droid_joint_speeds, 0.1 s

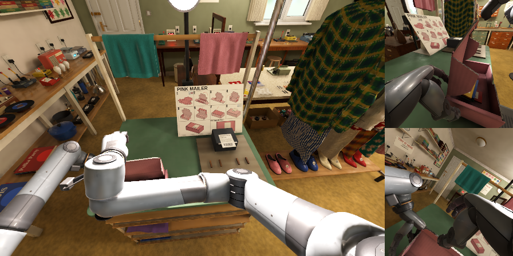R joints 51 1 -71 101 -11 -91 79, 471 226 1043, 39 17 -91, 90 17 41, 59, tips 17 9 123, 27 84 125, 6 85 124, -16 84 121. L joints 11 47 -9 91 96 -81 -27, 480 270 857, -42 -39 -82, -68 73 -1, 40, tips 17 -8 124, 27 -85 125, 6 -44 75, -13 -40 67. Torso joints 693. Base. Head -6 43. Camera 133 -8 1453, 73 -7 -68, -10 -100 0

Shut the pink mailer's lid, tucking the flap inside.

[-0.02, 0.01, -0.02, -0.07, -0.02, 0.07, 0.03, 0.38, 0.000, 0.000, 0.000, 0.000, 0.000, 0.000, 0.000, 0.000, 0.000, 0.000, 0.000, 0.000, -0.01, 0.00, 0.01, 0.00, 0.00, 0.00, -0.01, 0.59, 0.000, 0.000, 0.000, 0.000, 0.000, 0.000, 0.000, 0.000, 0.000, 0.000, 0.000, 0.000, 0.001, 0.000, 0.000, 0.00, 0.00, 0.00]
